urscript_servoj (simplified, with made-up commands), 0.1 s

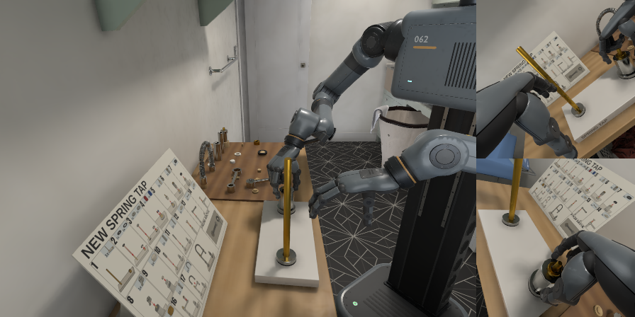R joints -4 48 -32 123 12 -58 59, 481 -203 100, 2 18 -98, 100 -8 0, 37, tips 17 10 123, 27 83 125, 6 44 75, -13 40 67. L joints 20 44 -42 119 34 -48 15, 540 46 185, 19 -18 -97, -68 68 -26, 96, tips 17 13 122, 29 -106 123, 6 -107 125, -18 -107 121. Torso joints 777. Base. Camera 983 374 570, -46 -78 -42, -85 53 -6
right: servoj([-0.0735, 0.8407, -0.5666, 2.1426, 0.2028, -1.0082, 1.0277])
right: rq_move(157)
right: set_thumb([0.017, 0.010, 0.123])
right: set_index([0.027, 0.083, 0.125])
right: set_middle([0.006, 0.044, 0.075])
right: set_ring([-0.013, 0.040, 0.067])
left: servoj([0.3473, 0.7596, -0.7318, 2.0795, 0.5945, -0.8329, 0.2566])
left: rq_move(0)
left: set_thumb([0.017, 0.013, 0.122])
left: set_index([0.029, -0.106, 0.123])
left: set_middle([0.006, -0.107, 0.125])
left: set_ring([-0.018, -0.107, 0.121])
set_torso([0.777])
set_base([0.000, 0.000, 0.0000])

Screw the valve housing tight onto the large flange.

right: servoj([0.0648, 1.0738, -0.6243, 2.1103, 0.6848, -0.7670, 0.5899])
right: set_thumb([0.016, 0.009, 0.123])
right: set_index([0.026, 0.082, 0.125])
right: set_ring([-0.013, 0.041, 0.066])
left: servoj([0.3482, 0.7596, -0.7318, 2.0774, 0.5967, -0.8322, 0.2555])
set_base([0.000, 0.000, 0.0005])
